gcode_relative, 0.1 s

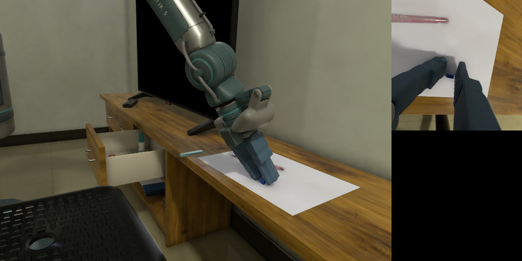R 816 93 479, 50 11 -86, 67 -67 31, 19. Camera 807 -428 704, -27 93 -26, 96 28 3

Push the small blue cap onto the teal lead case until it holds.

G91 G1 X0.1 Y0.2 Z-0.9 A0.0 B0.0 C0.0 S19.4
